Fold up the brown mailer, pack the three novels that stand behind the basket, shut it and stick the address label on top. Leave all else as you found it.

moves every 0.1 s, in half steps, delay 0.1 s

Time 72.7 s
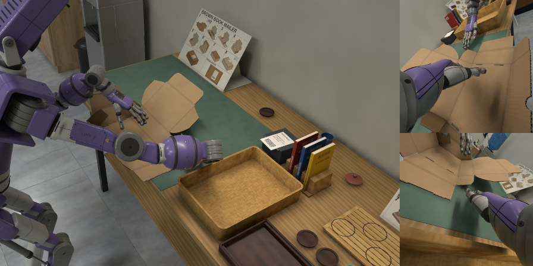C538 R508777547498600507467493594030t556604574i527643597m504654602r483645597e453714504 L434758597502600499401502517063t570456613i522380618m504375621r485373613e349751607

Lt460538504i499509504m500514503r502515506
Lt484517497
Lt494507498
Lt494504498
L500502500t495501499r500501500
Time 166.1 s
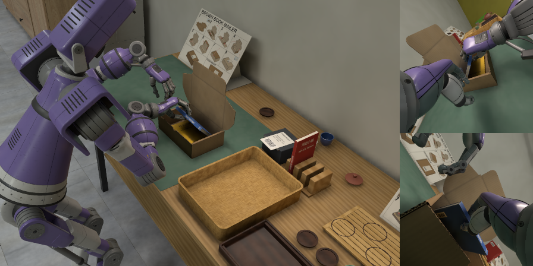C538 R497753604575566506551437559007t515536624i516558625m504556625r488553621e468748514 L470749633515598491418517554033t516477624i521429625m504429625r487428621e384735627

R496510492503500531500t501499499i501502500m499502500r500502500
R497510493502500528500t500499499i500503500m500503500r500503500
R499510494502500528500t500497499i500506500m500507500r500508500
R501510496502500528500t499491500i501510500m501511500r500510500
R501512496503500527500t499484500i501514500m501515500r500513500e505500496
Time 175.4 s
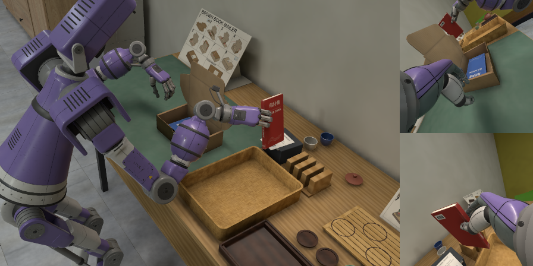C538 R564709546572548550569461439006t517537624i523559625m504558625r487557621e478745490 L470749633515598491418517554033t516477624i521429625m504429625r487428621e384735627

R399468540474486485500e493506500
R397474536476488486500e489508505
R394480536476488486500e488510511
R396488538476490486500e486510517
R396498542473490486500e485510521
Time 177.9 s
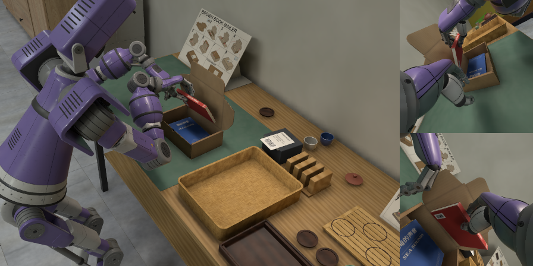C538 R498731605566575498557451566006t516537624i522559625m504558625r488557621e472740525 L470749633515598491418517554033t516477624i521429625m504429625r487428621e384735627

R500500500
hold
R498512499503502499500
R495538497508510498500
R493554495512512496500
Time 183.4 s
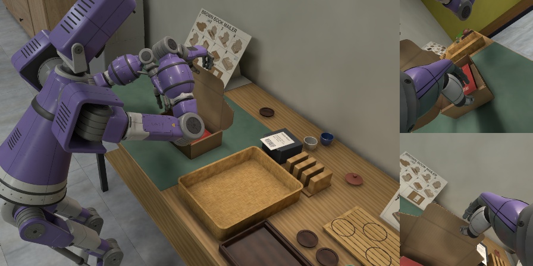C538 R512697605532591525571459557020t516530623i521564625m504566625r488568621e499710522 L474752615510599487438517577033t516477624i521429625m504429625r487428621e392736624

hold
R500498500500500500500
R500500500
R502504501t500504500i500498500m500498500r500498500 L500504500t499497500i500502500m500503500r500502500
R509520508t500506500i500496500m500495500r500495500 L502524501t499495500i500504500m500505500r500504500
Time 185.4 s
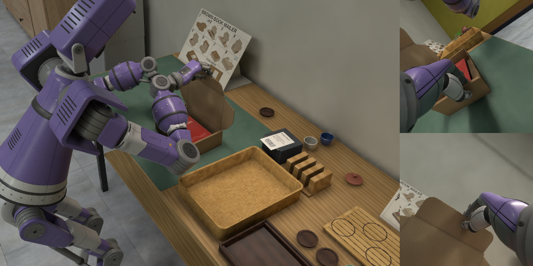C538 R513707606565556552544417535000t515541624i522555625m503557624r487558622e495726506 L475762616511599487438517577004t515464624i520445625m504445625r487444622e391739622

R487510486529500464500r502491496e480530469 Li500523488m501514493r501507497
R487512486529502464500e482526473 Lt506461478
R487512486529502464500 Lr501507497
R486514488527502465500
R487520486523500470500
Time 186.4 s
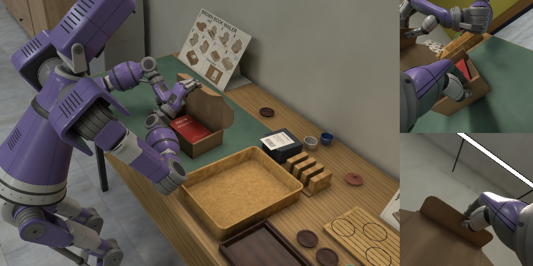C538 R505716600578503563502400502000t516544623i522555625m503557623r488557621e486739496 L475762616510599487438517577003t515463624i520445625m505445625r488444622e391739622

R506536502t505537478i497476487r500494497
R504518501
Rt505538477m501495498r500497499
hold
hold
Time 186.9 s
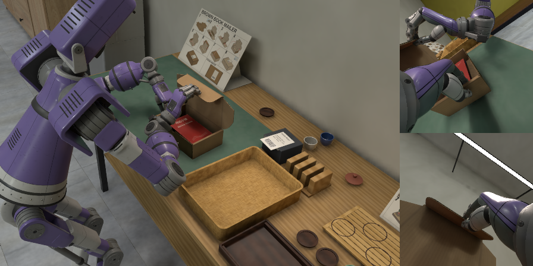C538 R505722600578502563502400502000t516543624i522554624m504555622r488555620e485740496 L475762616510599487438517577003t515463624i520445625m505445625r488444622e391739622

R504492501498502503500t503530484i498483492m500497499r500498499 Lt503470486i499518492m500510495r501506497
R504478501t501511496i499494498m500499500r500499500 L500496500t501489497i500506498m500504499r500502499
R506470502497500505500t500499500i500501500m500501500r500501500 L500492500t500501500i501500500m500499500r500499500
R506470502495500507500t500499500i500501500m500501500r500501500 L502484501i503499500m500499500r500499500
R507470505493500510500t500499500i500502500m500502500r500502499 L499468502t500501499i501498499m500498499r500498500
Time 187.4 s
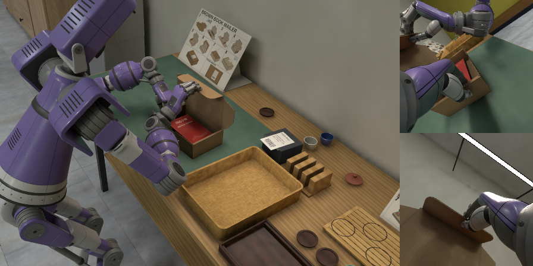C538 R506717600578505563504400503000t515541624i522556625m505556623r488556621e486739496 L475762616510599486438517577007t515465625i520443625m505443626r488443622e391739622

R508470506492502512500t500499500i500502500m500502500r500502500 L499454502t500501499i500498499m500498499r500497500
R508472506490502510500t500493499i500506500m500506500r500505500 L499452502498496499500t500504500i500495500m500494500r500494500
R505476503492500509500t499484499i500511500m500514501r500511500 L499458504494492498500t500508501i501490501m500490500r500490500
R493480493495500507500t499484499m499512502r500512500 L495468514487484501500i501492501m499492500
R478484482t500492500i499505500m499507502r500506501e502498490 L494474523480476501500
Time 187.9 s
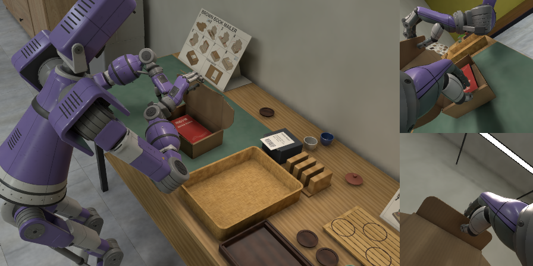C538 R507711601577517562513401510020t515530624i522564625m505567623r488566621e487738496 L475751617512598484435520574021t515471624i520435625m505435626r488435622e392737625

R471490475499500502500m500500501r500500501 L493478524476470503500
R474494475497500501500m500497501 L493478524474470502500
R489506470490498508500 L493476524474470502500
R506514467483498515500m500498500 L493478524474472502500
R515520461475498519500i500500501 L494476523474472502500
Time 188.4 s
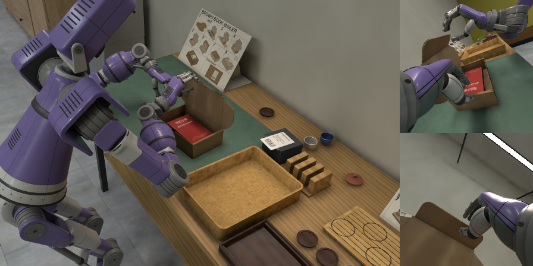C538 R502710595576523561517403516027t515526624i521567625m504568625r488568622e487738492 L473744623516593467419532549026t515474625i521433626m504433625r488432622e387737625

R517522461472496522500e522476454 L494478523474472502500
R517520458470496526500e527468453 L495476525473472503500
R518518456470496526500 L493478527473472503500
R518518459470496526500 L495478528472472502500
R520518460472496527500 L496478527472474502500e494508491
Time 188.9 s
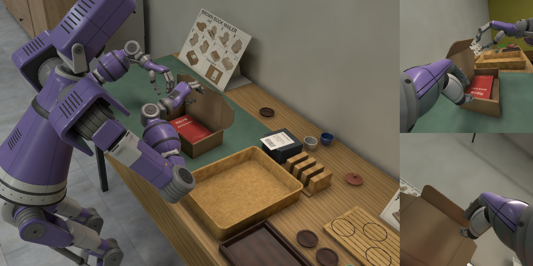C538 R506716584566552554535415539027t515526624i521567626m504568625r488568622e492732480 L472738628524584451409538519026t515474625i521433626m504433625r488432622e383739624

R521516459472496529500 L499478526471474504500
R521514459474494531500 L501480527472474505500
R521512459476494532500 L502480528472476505500
R525510461480494532500 L504480529471476504500
R529504469492494533500 L507480529469474503500
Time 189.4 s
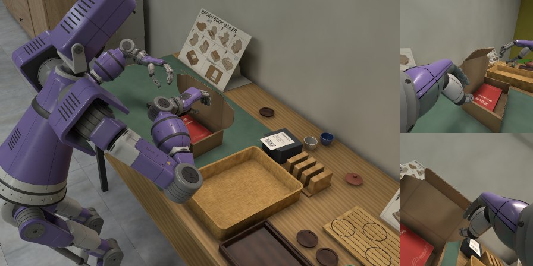C538 R511721573546578542552438558027t515526624i521567626m504568625r488568622e498720469 L472732635534570438407535489026t515474625i521433626m504433625r488432622e382740622

R531502480504496532500e503458453 L508482527471474504500
R534500490516496530500 L509482528471476504500
R537498496520494531500 L511482530471476504500
R537500499523494530500 L514486529471478504500
R540498498523496530500 L517488529471478504500
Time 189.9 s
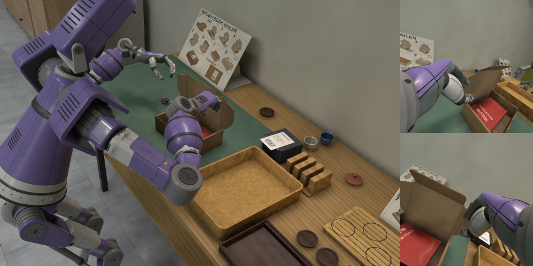C538 R519722570521584550565450557027t515526624i521567626m504568625r488568622e498710458 L475727642547554430412525460026t515474625i521433626m504433625r488432622e382741622

R540500498522496532500 L521492526469478506500
R540496498522494532500 L526494523468478507500
R541498497520494534500 L531500519469480510500
R542496495519494533500 L531504514470482511500
R542498495518492534500 L520504509483488507500
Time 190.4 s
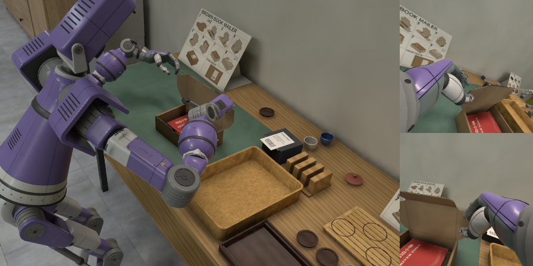C538 R527721570497576564575458552027t515526624i521567626m504568625r488568622e496706452 L481724648556538427419507442026t515474625i521433626m504433625r488432622e386740622

R542500495518492534500 L509502504493494503500
R544500496518494534500
R546502497518494534500
R544506499517492536500
R540510501515490535500
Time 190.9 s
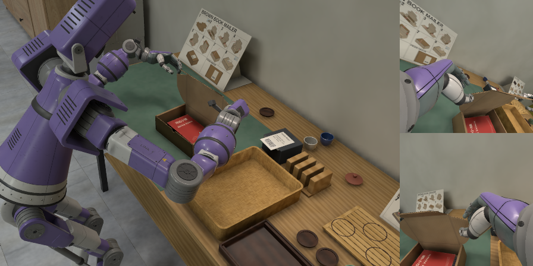C538 R538720569470559575582476552027t515526624i521567626m504568625r488568622e498703453 L484725649559534427422500437026t515474625i521433626m504433625r488432622e387740622

R534514504512488535500e507534539
R528516505510486534500e510530546
R525518505508486535500
R522520503506484533500
R513512502502490521500
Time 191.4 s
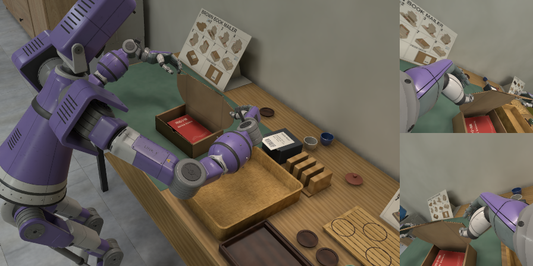C538 R545724570446538575580496560027t515526624i521567626m504568625r488568622e501711464 L484725649559534427422500437026t515474625i521433626m504433625r488432622e387740622

hold
R500500500
R500500500500500500500
hold
hold
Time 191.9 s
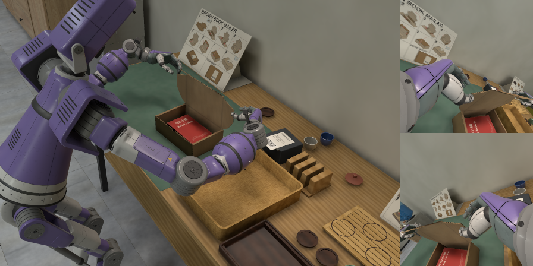C538 R546724570441534573578501563027t515526624i521567626m504568625r488568622e502712469 L484725649559534427422500437026t515474625i521433626m504433625r488432622e387740622

hold
Re494516505
Re488532514
R499502502e485542521
Re485540526
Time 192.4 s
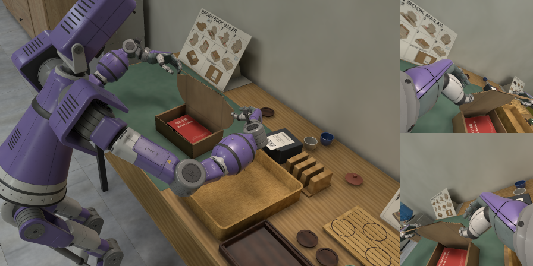C538 R546724570441534573578501563027t515526624i521567626m504568625r488568622e501715470 L484725649559534427422500437026t515474625i521433626m504433625r488432622e387740622

Re483542527
Re483540532
Re482538536
Re482536541
Re482534544
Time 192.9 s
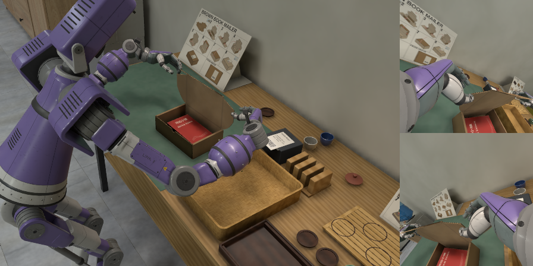C538 R546724570441534573578501562027t515526624i521567626m504568625r488568622e496726478 L484725649559534427422500437026t515474625i521433626m504433625r488432622e387740622

hold
Re494510515
hold
hold
hold
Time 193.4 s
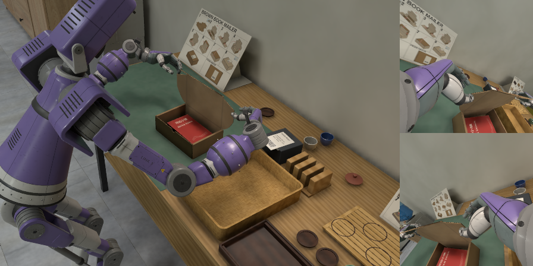C538 R546725570441534573578501562027t515526624i521567626m504568625r488568622e494730484 L484725649559534427422500437026t515474625i521433626m504433625r488432622e387740622

R486508520501500498500t500501500i500496499m500498500r500497500 L511510481500496500500t500495500i500504500m500503500r500504500
R474516541502502497500t500503500i500493499m500495500r500495500 L522518464501490498500t500493500i500506500m500505500r500506500
R469520549i500494500r500495500 L528520456501488498500t500493500i500506500r500506500
R474518545t500503500i500496500m500495500r500495500 L525516461502488497500t500494500i500506500m500505500r500506500
R485510526t500503500i500496500m500495500r500495500 L513510477t500495500i500506500m500505500r500506500
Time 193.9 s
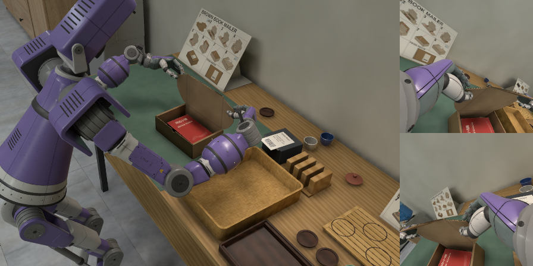C538 R542727577442534574579499562020t515528624i521561625m504564625r488564622e492733486 L487728643563534431426501433015t515468625i521438626m504437625r487437622e387744617

R493504510501504498500i500495500m500495500r500495500 L504506491501496498500t500495500i500506500m500505500r500506500
R497502498503516495500t500503500m500495500r500495500 L498500496502486497500t500494500i500506500m500505500r500506499
R496504495507528493500t499503500i500495500m500495500r500495500 L496500495505472493500t500494500i500506500m500505500r500506499
R490500493508536491500t499504500i500495500m500495500r500495500 L493500493507462490500m500505500r500505500e486536436
R488498492507538493500i500494500m500495500r500495500 L492500490506462492500t500498499i500502499m500505500r500501500e495536426
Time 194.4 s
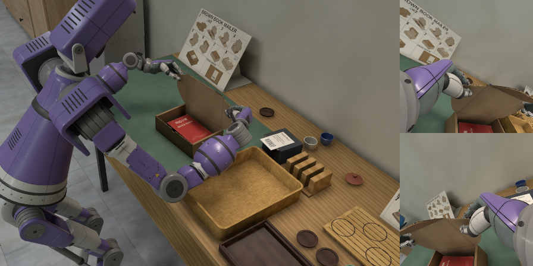C538 R540729580454534582586494551008t515532624i521555626m504556625r488556622e487738485 L489729640575534443438506422001t515461626i521446627m504445626r487445622e385749610

R487500494506540495500t500504501i500498500m500495500 L494502488506460495500t501491497i500505498m500501499r500502499e498532426
R485502497503540495500t500504501r500499499 L493502485504460498500t501485494i499507497r501503498e494526435
R481500496501540498500t500505500i500501499m500499500 L493502483503460499500t502479492i499508496m500500498e496522439
R478500497500540500500t501505498i500495498m500499499r500499499 L494500481503460499500t502480493m500502499e503520436
R480500498500540500500t502510496i500492497m500498498 L496500481502460501500m500502499r500501500e513516431
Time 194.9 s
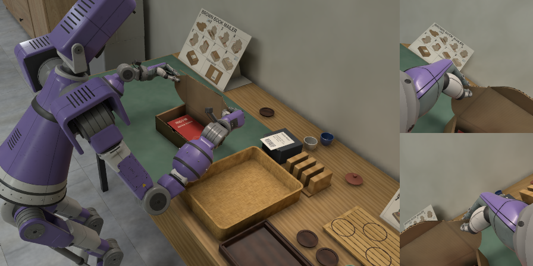C538 R538729578487532594598489518001t514535625i521552626m504551626r487553621e474748481 L487729638590533473468511406000t515463625i521448626m504447624r488447621e383756593

R480500498498540499500t502515494i499489496m500496498e419540561 L496500481500460500500e520512429
R478500500497540501500t502517494i499492497e429528553 L498500479502460501500e526508428
R479502502497540501500r500499500e441520547 L499500477501460503500e531504431
R478500504496542502500e447514548 L500498476499458504500e536500435
R477500506494538505500e457508548 L500498476495462507500r500502499e538496449
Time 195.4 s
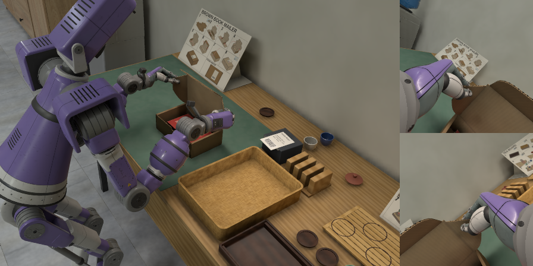C538 R534729577520534592598489483000t514535624i521549625m504550625r487552621e456756493 L486729635594534506502511401000t515462625i521448626m504448624r488448622e387759576

R475498507494530515500e481500545 L501496474484472509500e542494471
R472498509493520527500e506494541 L505496472473480511500e546492493
R471498514499518533500e519490535 L512498469468484504500e545490505
R472500519504520532500m501496498r501498499e522488535 L516500467468480500500e543488508
R474500523508522530500e522488535 L517500468469478496500e542488510
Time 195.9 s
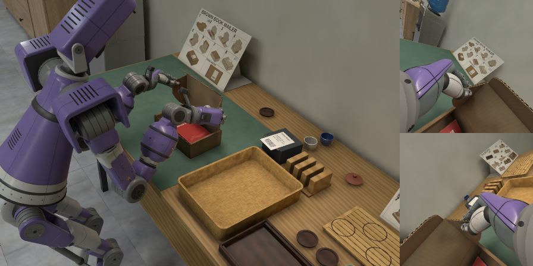C538 R528728578534542584592506460000t514536624i521549625m504550625r487552621e452757502 L486729629589541520524493403000t515461625i521448626m504447624r487448621e397757570

R474500523511522530500e523488533 L516502470470478494500e539488515
R472508509510516521500e517494507 L505510472479484495500e510496517
R468516497508508510500e507502476 L490518469491492496500m500504498e479506517
R463524487506502502500t502514495m500493496r500498499e498508450 L481526465497500493500e450514516
R463532484507498500500e493510437 L478532465498504492500t503483494m500506497r501506497e436516519
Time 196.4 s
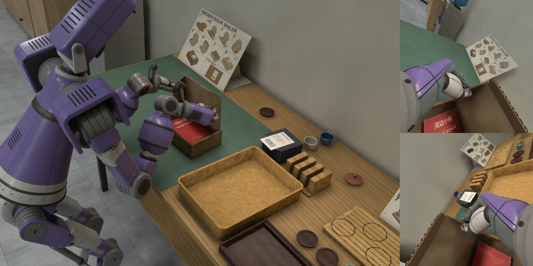C538 R522729579541540582582523448000t514536624i521550626m505553626r488552622e456755505 L485730623587540528539477411000t514461625i521448626m504445625r487444623e401756573

R467536484506496502500e483510440 L478538468497506493500e435512523
R470540484505492503500e476510447 L480542469495506497500e439508528
R471544485504490505500t504515495i499492497m500492496e472508449 L482546473494508498500e440504534
R475546487502490504500e472506449 L484548477496510499500e441500537
R477550487501494498500e468504448 L485550480500508500500t505482494i499508497r501504498e439498536
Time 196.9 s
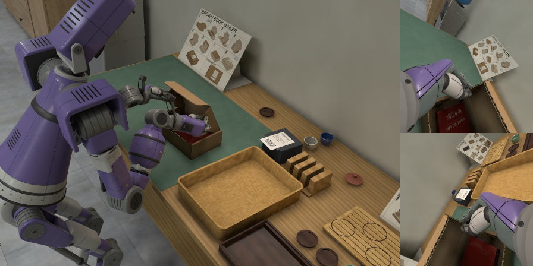C538 R515737573540534585583525451001t513535624i521550625m504553625r488551621e451758490 L478737617590534527536475410001t513462625i521448626m504445625r487445622e385759579

R481550489499496494500 L488552482504506501500e444498522
R488536496499496497500 L495538489504506501500
R495520504 Lr500501500
Rt505516495 L507510497
hold
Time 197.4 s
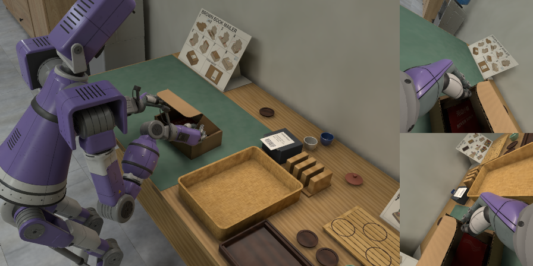C538 R512743570540531586585523452001t513535624i521550625m504552625r488550621e444758481 L475744614591531526534478408001t514462625i521448626m504445625r488448621e374758584

Lt504486496i499506498m500504498
L507508497t501495499i500502500m500501500
L502508497t500501500i500499500m500499500r500499500
L496506495t500501500r500498500
L486502495t500502500i500498501m500498500r500497500
L472496495t500501500i500496501m500497500r500497500
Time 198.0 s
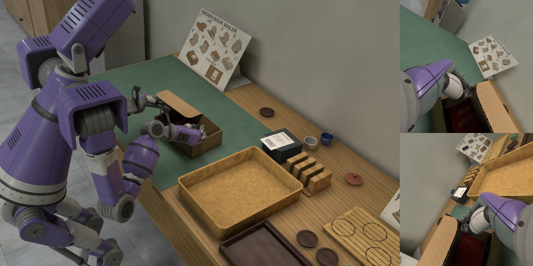C538 R512743570540531586585523452001t514535624i521550625m504552625r488550621e444758481 L474744613591532525533478408005t513465625i521446626m504444625r488446621e374758583

L462492495t501504499i500493500m500494500r500494500
L470490498502506504500t501509499i500485498m500489500r500490500
Rt505516495i499494498m501492496 L488488504507512507500t502514498i500484498m500485500r500484501e481492531
L504488508514520512500t502519498i500482499m500483500r500482501e487488550
L513490509517526514500t501514500i500487500m500486500r500485500e489484561
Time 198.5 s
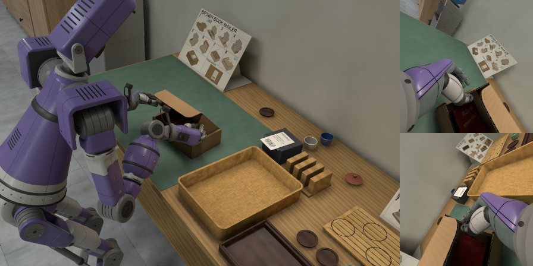C538 R512743570540532586585523453001t514535624i521549625m504552625r488550621e444758481 L468741613592534520528482406031t515476624i521431625m504430625r488432622e367757585

L516490509519530515500t500507500m500493500r500491500
L518488510521532515500t500501501m500498500
L515488510521532515500
L514490512521532515500
L512490511520530516500
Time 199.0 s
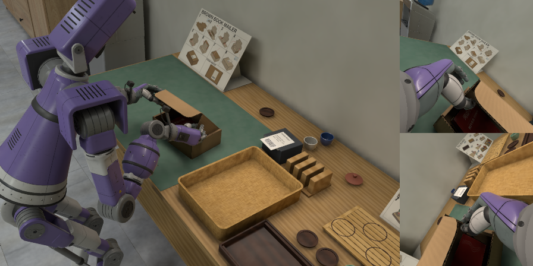C538 R512743571539532586585523453001t515535624i521549625m504552625r488550621e444758481 L472739615589545503503501400051t515486624i521421625m504420625r487420622e364752601

L510490510520530516500e491458569
R499506502499498502500 L509488508520530516500e489452568
L507488507520532516500e489450565
L507486507520532516500e490446564
Ri500495498m501491495 L505488506520532516500
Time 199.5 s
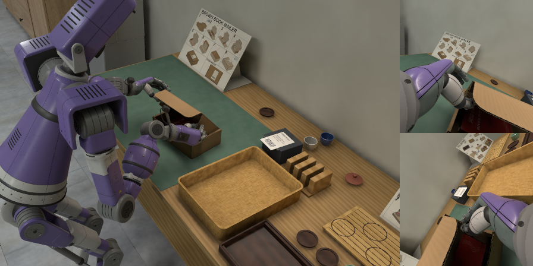C538 R512743570539532586585523453001t515535624i521549625m504552625r488550621e444758480 L474737616581558489474518405051t515486625i521421625m504420625r487420622e362741618

L505488506520530516500
L505490506520530516500
R501504503 L505490506520532516500
L505490506520532516500
L505492506519532515500
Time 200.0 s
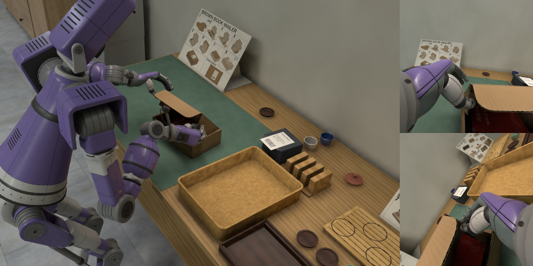C538 R512744570539532586585523453001t516535624i521550625m505552625r488550621e444758480 L475734617567571481447529420051t515486625i521421625m504420625r487420622e361728631

L508492506519532515500
L508496506520530514500
L508496506521532515500t498498500
L508498506520532514500
L511498505520532514500t497497499
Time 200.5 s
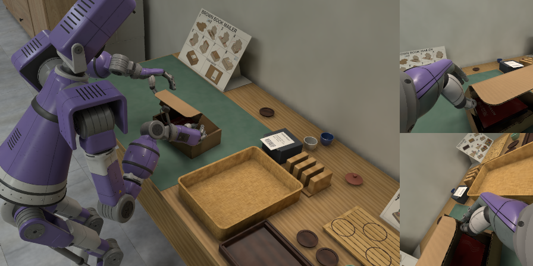C538 R512744571539532586585523453001t516535624i521550625m505552625r488550621e444758480 L476733618551583478423532444052t517488625i521421625m504420625r487420622e362716639

L511500505521532512500
L512500504519532511500t498496499
L513500502519534511500t500499500
L513500502519534511500
L513500502519536511500t501501501
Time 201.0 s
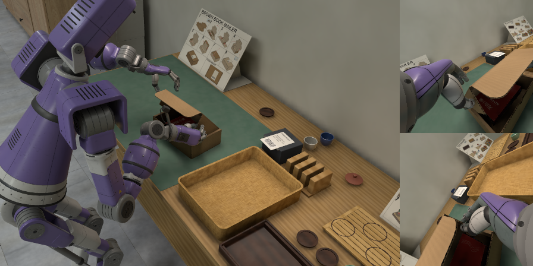C538 R512744571539532586585523453001t516535624i521550625m505552625r488550621e444758481 L479733619535592481408530475049t514484624i521421625m504420625r487420622e367709643

L515500503518536510500
L515500503516534509500t501501500
L515500503517534507500
L515500503517536507500
L517500504517538507500
